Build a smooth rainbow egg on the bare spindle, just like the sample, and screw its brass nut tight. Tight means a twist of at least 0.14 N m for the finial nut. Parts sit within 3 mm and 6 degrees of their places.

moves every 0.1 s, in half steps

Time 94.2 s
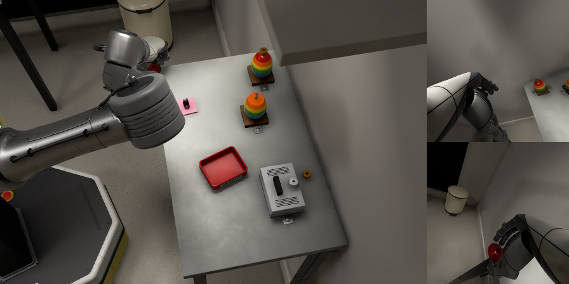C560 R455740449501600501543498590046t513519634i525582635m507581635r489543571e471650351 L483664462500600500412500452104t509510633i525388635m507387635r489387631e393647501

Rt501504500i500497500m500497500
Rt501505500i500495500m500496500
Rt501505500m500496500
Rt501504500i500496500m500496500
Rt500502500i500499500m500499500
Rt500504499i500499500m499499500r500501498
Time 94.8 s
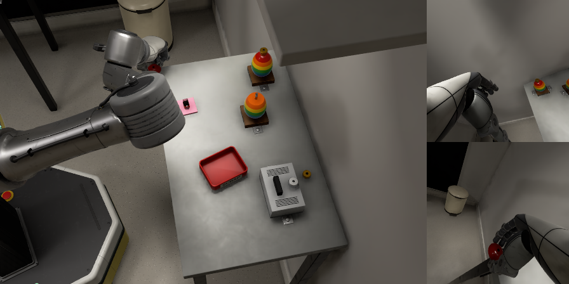C560 R455741450501600501543498590037t514524634i525577635m507577635r489543571e471650351 L483664462500600500412500452104t509510633i525388635m507387635r489387631e393647501

Rt500504499r500500497
Rt500506499i500497499m500497499r500500497
Rt500505499r500500497
Rt500505499r500500497
Rt500505499
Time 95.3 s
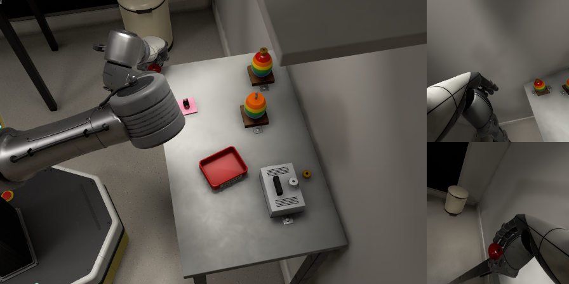C560 R455741450501600501543498590035t514525634i526576635m507577635r489544567e471650351 L483664462500600500412500452104t509510633i525388635m507387635r489387631e393647501

R497488499t500505499r500501498
R497472499t500505499r500501498
R506454494
R517440488e479448475
R540442474500508500500e477448463
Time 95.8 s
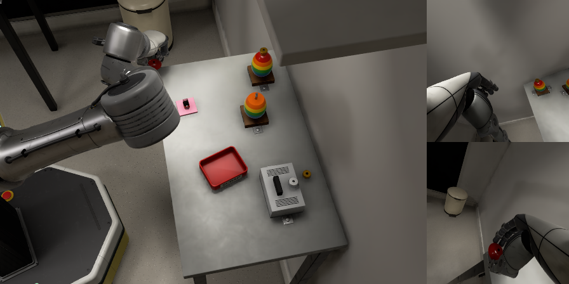C560 R457733448501600502543498590035t514525634i526576635m507577635r489545564e469643347 L483664462500600500412500452104t509510633i525388635m507387635r489387631e393647501

R567452460500520500500
R586464448498530501500
R593466445498536501500
R595466443500538500500t500505499i499498500m500497499
R595466443499538498500t500505499e487484460
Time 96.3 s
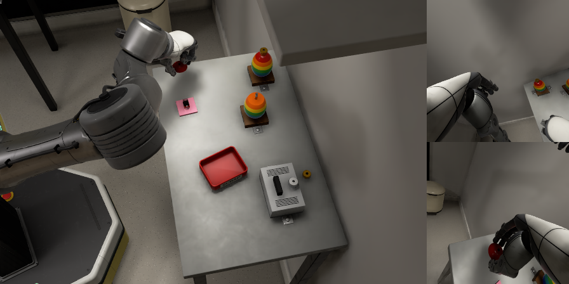C560 R478723436500600502564499576035t514525634i526576635m507577635r489545564e465636333 L483664462500600500412500452104t509510633i525388635m507387635r489387631e393647501

R595466443499538498500t500505499e487484468
R593466445497538499500t500505500e487486475
R595466445497538499500t500505500e491492480
R595466445499538498500t500505500r500501499e493494485
R591466446499538498500t500505499e495494491
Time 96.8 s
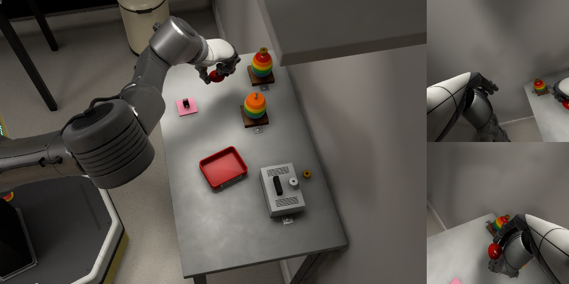C560 R503714422500600501586499551035t514525634i525576635m507577635r489545564e462633325 L483664462500600500412500452104t509510633i525388635m507387635r489387631e393647501

R588468447499536498500t500505499e497496497
R575472454497532499500t500505499
R562476464497526499500t499505499
R546488474499520498500t499505499
R535502480499516496500t499505499
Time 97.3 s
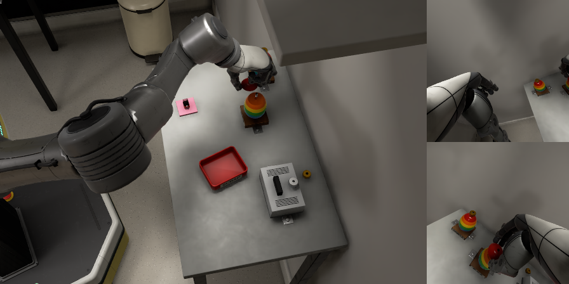C560 R522709411500600501596500527035t514525634i525576635m507577635r489546563e461633324 L483664462500600500412500452104t509510633i525388635m507387635r489387631e393647501

R523514486499514498500t499505499
R511522494499512498500t499505499
R502520499499508498500t499505499
R498510501t499505499i500498500
R496500499t499505499
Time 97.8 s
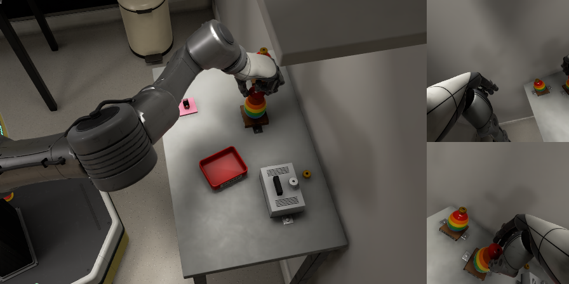C560 R525713409501600501598499519035t514525634i525576635m507577635r489546563e463635325 L483664462500600500412500452104t509510633i525388635m507387635r489387631e393647501

R496498499t499505499
Rt499505499
Rt499505499
R498500501t499505499
R498502501t499505499
R498504501t499505499
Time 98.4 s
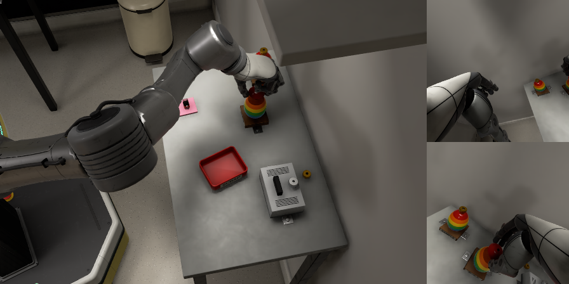C560 R525714409501600501598498519035t514525634i526576635m507577635r489546563e463635325 L483664462500600500412500452104t509510633i525388635m507387635r489387631e393647501

R496506501t499505499
R496508501t499505499
Rt499505499
Rt499505499
Rt499505499
Rt499505499
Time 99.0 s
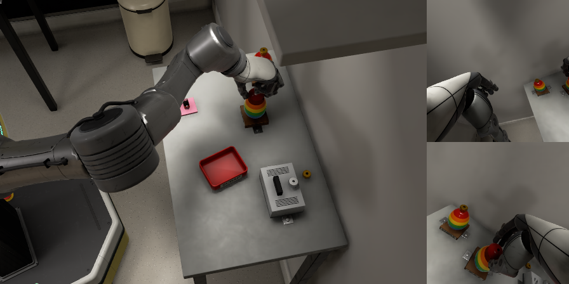C560 R525715409501600501598498519035t514525634i526576635m507577635r489546563e464636325 L483664462500600500412500452104t509510633i525388635m507387635r489387631e393647501

Rt499505499
R498504501t499505499
R498512501t499505499m500497500e504504513
R496518501t499505499
R496516501t499505499
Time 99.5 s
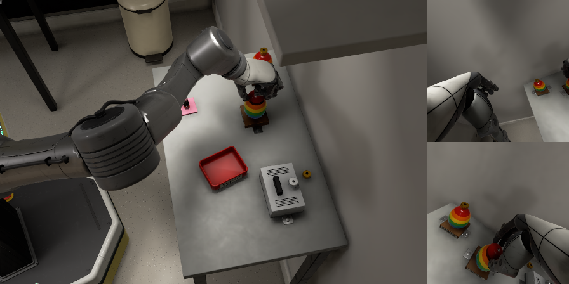C560 R525718409501600500598498519035t514525634i526576635m507577635r489546563e464636326 L483664462500600500412500452104t509510633i525388635m507387635r489387631e393647501

R496512499t499502500i500499500m500499500
Rt500499500i500500499m500500499
Ri500501500m500501499
Rt500499500
Rt500499500i500501500m500501500
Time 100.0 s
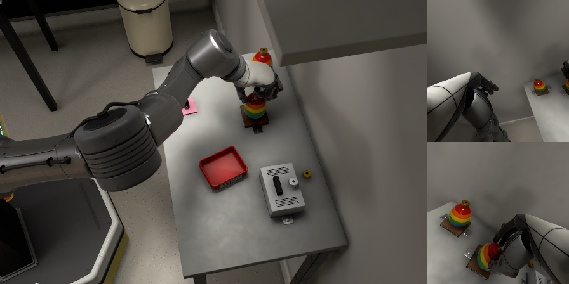C560 R525719409501600501598498519038t514524634i526578635m507579635r489546563e464637326 L483664462500600500412500452104t509510633i525388635m507387635r489387631e393647501

R498498501t500498500i500502500m500502500
Rt499495500i500504500m500505500
Ri500504500m500504500r500499502
Rm500502500r500498505
R496486501r500499506
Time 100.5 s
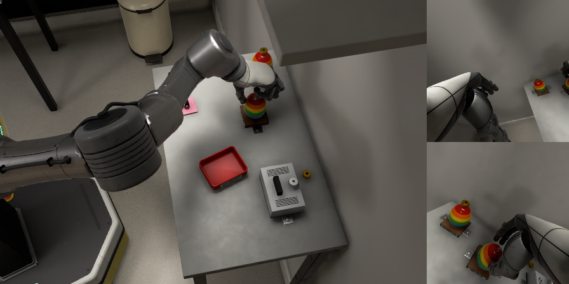C560 R525719409501600501598499519047t513519634i526582635m507583635r489544567e464637326 L483664462500600500412500452104t509510633i525388635m507387635r489387631e393647501

R498468501r500499505
R505458490500502500500r500500503
R516458471500506500500t500501500r500500502
R525474456500516500500i500499500m500499500
R533496447500528500500
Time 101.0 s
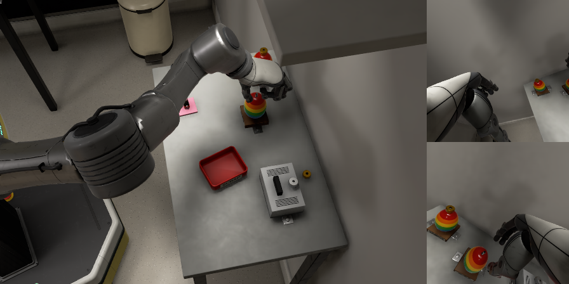C560 R529712403501600501599499512046t513519634i526582635m507582635r489544571e462635322 L483664462500600500412500452104t509510633i525388635m507387635r489387631e393647501

R534512444498536501500e513522496
R535518442498538501500
R535518442499538498500
R533516442499540498500
R534516444499540498500
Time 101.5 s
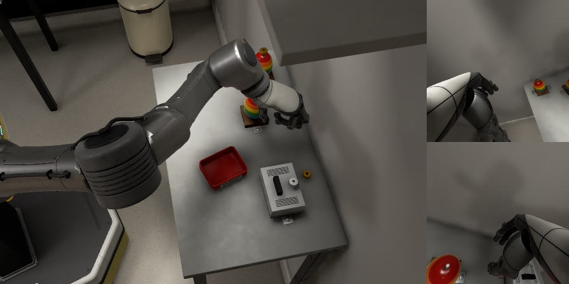C560 R539716388501600501597499477046t513520634i526581635m507582635r489544571e465639320 L483664462500600500412500452104t509510633i525388635m507387635r489387631e393647501

R534516444498540501500
R536516444498538501500e511514520
R536516444499538498500e511514521
R536514444499538498500e516526516
R533516442497540499500e520540510
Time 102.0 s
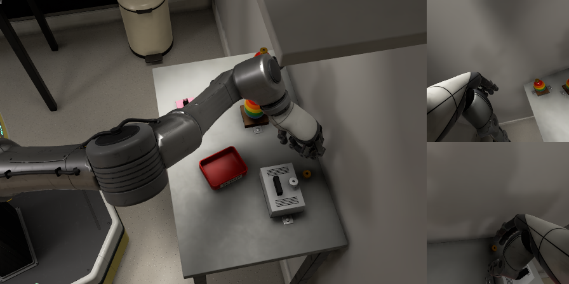C560 R549721373501600500584499446046t513520634i526581635m507582635r489544571e467643322 L483664462500600500412500452104t509510633i525388635m507387635r489387631e393647501

R533522447498540501500
R528534452500538500500
R519536468499534498500
R507536483497526499500
R499524498497516499500
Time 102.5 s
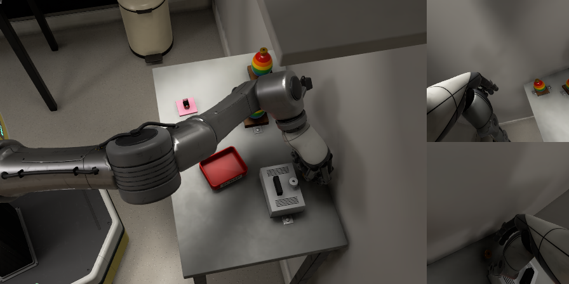C560 R555730364500600499565499424046t513520634i526581635m507582635r489544571e471651327 L483664462500600500412500452104t509510633i525388635m507387635r489387631e393647501

hold
R496498501499502498500
hold
hold
R501508502t501504500i500496500m500497500
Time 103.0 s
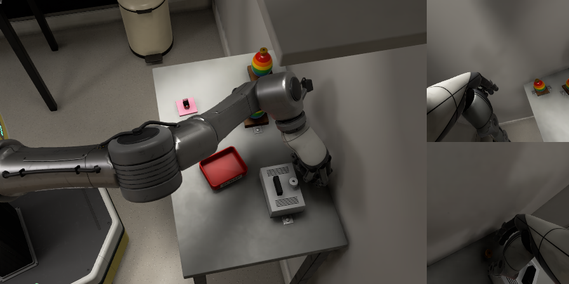C560 R555731364501600499563498423045t513520634i526581635m507582635r489544571e472652328 L483664462500600500412500452104t509510633i525388635m507387635r489387631e393647501

R505522503t501505500i500495500m500493500
R505532503t501505500i500495500m500496500
R500532500t501504500i500495500m500496500
R497520499t501504500i500496500m500496500
R497508499t500501500i500499500m500499500
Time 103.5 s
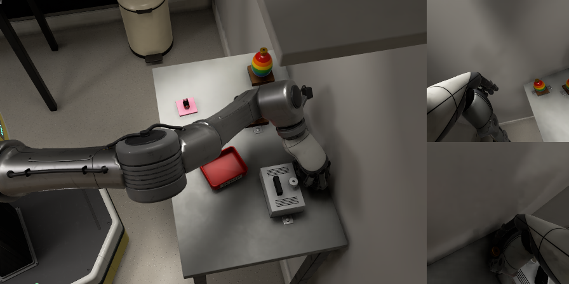C560 R556738364501600499563498423031t515527634i526573635m507574635r489544571e473656329 L483664462500600500412500452104t509510633i525388635m507387635r489387631e393647501

Rt500506499i499498500m500497500r500500499
Rt500502500i500499500r500499500
Rt501504500i500495500m500496500
Rt500503500i500495500m500496500r500500501
R496496501t501504500i500495500m500496500
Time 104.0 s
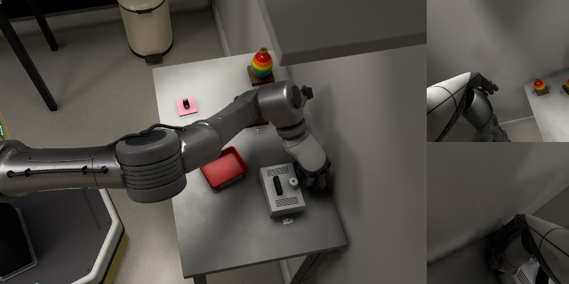C560 R556738364501600499564498423021t515532634i525569635m507570635r489543571e473657329 L483664462500600500412500452104t509510633i525388635m507387635r489387631e393647501

Rt501503500i500495500m500496500
Rt500503500i500495500m500496500
Rt501503500i500495500m500496500
Rt501504500i500495500m500496500
Rt500499500i500500499m500496500
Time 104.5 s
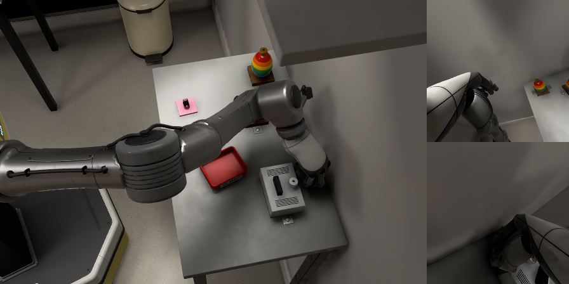C560 R556738364501600499563498423013t516534634i526563636m507565635r489544572e473657329 L483664462500600500412500452104t509510633i525388635m507387635r489387631e393647501

Rt500501500i500498499m499500500
Rt501506498i499496499m500499499r500500499
Rt501512497i499494499m500498498r500500497
Rt501509498i499495499
Rt501508498m500497499r500500497
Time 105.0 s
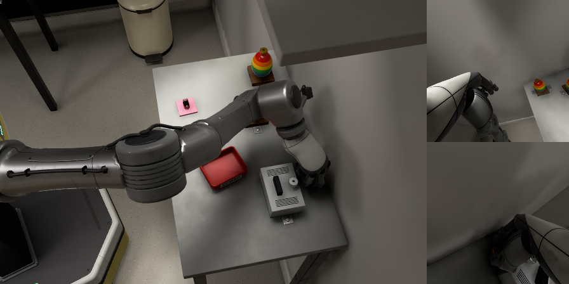C560 R556738364501600499563498423012t516535634i526563636m507564635r489544569e473657329 L483664462500600500412500452104t509510633i525388635m507387635r489387631e393647501

Rt501508498r500500497
Rt501508498r500500497
Rt501508498i499494498r500500497
Rt501509498m500496499r500501497
R498488501t501509498r500501497e499496511
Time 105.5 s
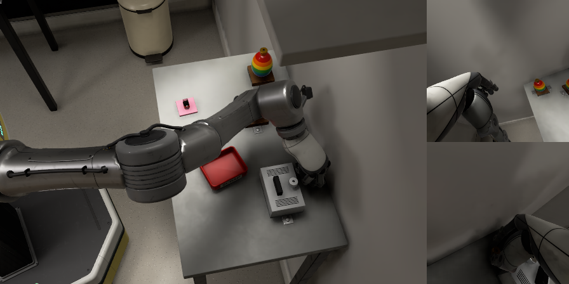C560 R556738364501600499563498423012t516535634i526563636m507564635r489544564e473657329 L483664462500600500412500452104t509510633i525388635m507387635r489387631e393647501

R498472501t501509497r500501497
R492452507t501510497r500501497
R484438516t501510497
R477438531500492500500t501510497m499496498r500501499
R469452544500480500500t501510497r500501499
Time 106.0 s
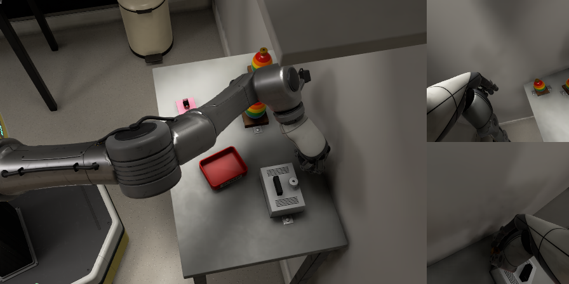C560 R553726369501600499566498425011t516536634i526563636m507564635r489546561e471651329 L483664462500600500412500452104t509510633i525388635m507387635r489387631e393647501

R462464551500470500500t501511497i498494498e489472498
R459468554501464502500t501511497i498493498
R460468556501462502500t501511497
R460468556500460500500t501511497
R462468555500460500500
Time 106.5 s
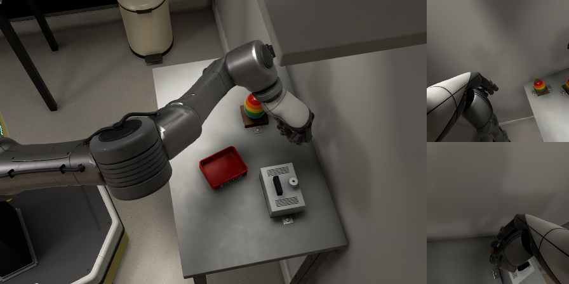C560 R543718383502600499587498451011t516536634i526563636m506563635r489546560e468644325 L483664462500600500412500452104t509510633i525388635m507387635r489387631e393647501

R459468554500462500500e490482497
R459470554501462502500e491484499
R460468556500462500500e491486499
R461470553500462500500e494490500
R462468555503462501500t501511497e494488502
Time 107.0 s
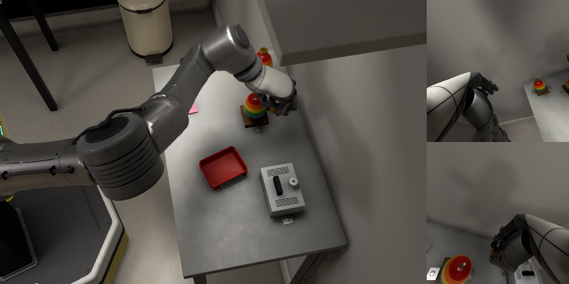C560 R534711396502600499598498482011t516536634i526563636m506563635r489546560e465639324 L483664462500600500412500452104t509510633i525388635m507387635r489387631e393647501

R461470553503462501500t501511497
R463470553500464500500t501511497
R465480546500468500500t501510497
R470494537501472502500t501510497
R481510525501476502500t501511497
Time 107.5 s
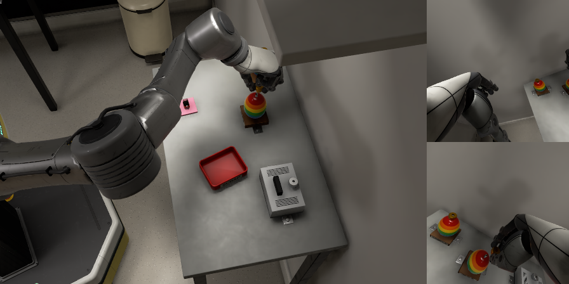C560 R526707408501600500599499511011t516536634i526563636m506563635r489546560e464637323 L483664462500600500412500452104t509510633i525388635m507387635r489387631e393647501

R489522512502480499500t500511497
R495520504502488499500t500510497
R497510499t500510497
Rt500511497
Rt500511497
Rt500510497
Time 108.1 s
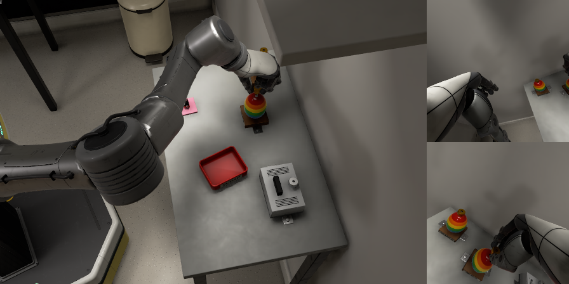C560 R525710409501600500598499518011t516536634i526563636m506563635r489546560e465640322 L483664462500600500412500452104t509510633i525388635m507387635r489387631e393647501

Rt500510497
R496500499t500511497
R496502499t500511497
R496506499t500511497
R498506501t500510497
R498506501t500510497
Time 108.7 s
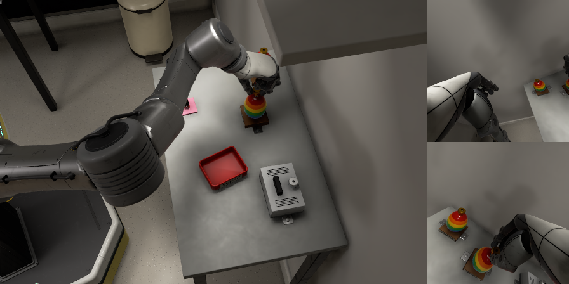C560 R525712409501600501598499518011t516536634i526563636m506563635r489546560e465640322 L483664462500600500412500452104t509510633i525388635m507387635r489387631e393647501

R498506501t500511497
R496510501t500511497
Rt500510497e503500509
R496502499t500510497
Rt500510497
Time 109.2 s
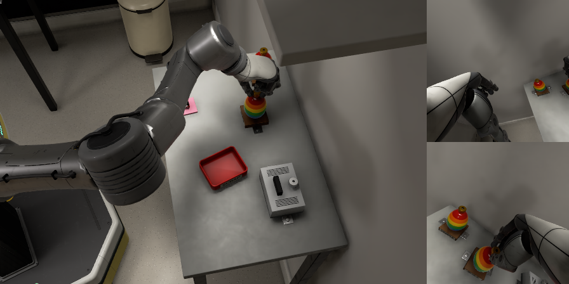C560 R525714409501600501598499518011t516536634i526563636m506564635r489546560e466640322 L483664462500600500412500452104t509510633i525388635m507387635r489387631e393647501

Rt500510497
Rt500510497
R496498501500530500500t500514495i498490496m500494497
R496498501500576500500t500515495e506488580
R497498503498610501500t500515495
R497496503498622501500t500515495i498490496e504492636
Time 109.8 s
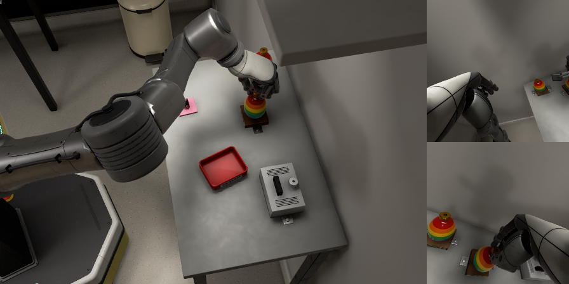C560 R525714409501600501597499475010t516536634i526562636m506563634r489546560e466638334 L483664462500600500412500452104t509510633i525388635m507387635r489387631e393647501

R496496501497624499500t500515495
R496496501497626499500t500515495
R496496501496624501500t500516495e499544635
R496498499496624501500t500515495i498491497m500495498e491552636
R494496500496594501500t500507498i499496499m500497499e487542612
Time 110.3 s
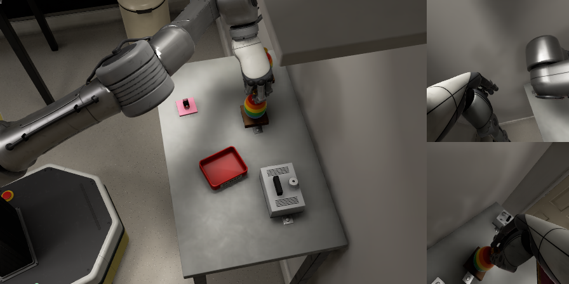C560 R526714409500600500522500402010t516536634i526562635m507563634r489546560e466644365 L483664462500600500412500452104t509510633i525388635m507387635r489387631e393647501

R494496502498546501500t500500499i500501500m500501500
R496496499500482500500t500499500
R497496497499424498500t500499500
R497496497499388498500t500499501i500500499m500501500e498450412
R496498499500376500500t500499500i500501500
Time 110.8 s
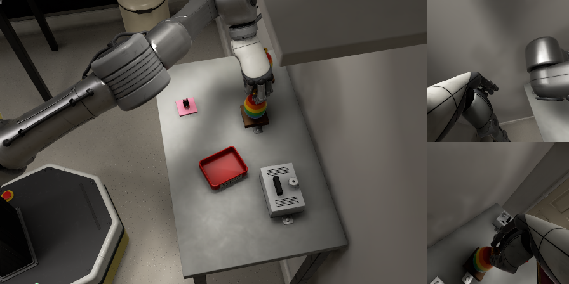C560 R526714409501600498544498410015t516533634i527564635m507565635r489546560e464639361 L482664462500600500412500452104t509510633i525388635m507387635r489387631e393647501

R496498501500374500500m500501500e503472383
R498498501502374499500
R496498499503374501500t500501500e503504370
R496498499503374501500t500500501i499499500m500501501r500499502
R496496499504376501500t500503501i499496500m500497501r500497511e500528386
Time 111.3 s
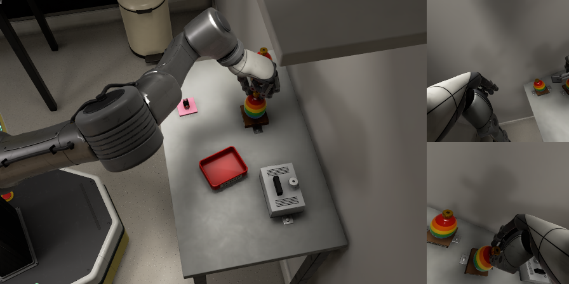C560 R525714409501600498600499500016t516534634i526565636m506567635r489546560e464636330 L483664462500600500412500452104t509510633i525388635m507387635r489387631e393647501

R497496499504378501500t501505500i499499500m501500500
R499496498504406499500t500503499i499498499m500499499
R500496500504450499500t501507498i499496498m500497498r500500501
R498496501502510499500t501513495i499492497m499493497r500500497e507514502
R498496501503570501500t501515495
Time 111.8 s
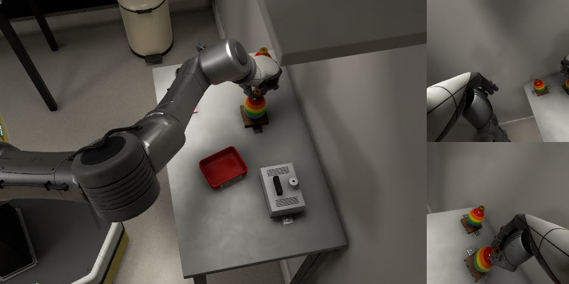C560 R525714409501600500583499555012t516536634i526563635m507566635r489543570e464641316 L483664462500600500412500452104t509510633i525388635m507387635r489387631e393647501

R498496501502610499500t501512496i499494498m500495498r500500497
R499496503499624498500t501513496i498493498m500495498r500500497
R499496503497626499500t501515495i498492497r500500497e508482628
R498496501497626499500t501516495m500494498r500501497
R497496499497624499500t501516495r500501497e501502641
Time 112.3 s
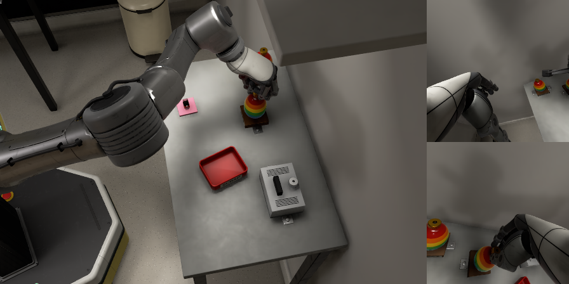C560 R525714409501600501590500457011t516537634i526563635m506564634r489544565e466638340 L483664463500600500412500452104t509510633i525388635m507387635r489387631e393647501

R497496499496624499500t501516495m500495498r500501497e496516645
R497496499496626501500t501516495e494532644
R497496499498626501500t501517494i498493498r500501498
R496496499498600501500t500508498i499496499m500498499r500501500
R495496497498552501500t500499500i500499500m500499500r500500501
